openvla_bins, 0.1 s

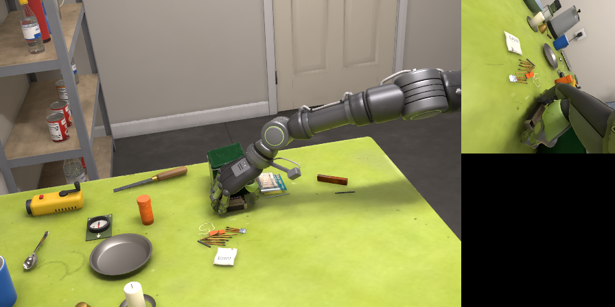R 11 121 1287, 0 70 71, -94 25 -24, 69, tips 16 6 113, 24 89 113, 7 94 114, -12 94 111, -28 90 95. Camera 764, -9 -86 -50

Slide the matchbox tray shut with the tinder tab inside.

127 128 128 128 128 129 210 128 128 128 128 128 128 128 128 128 128 128 128 128 128 128
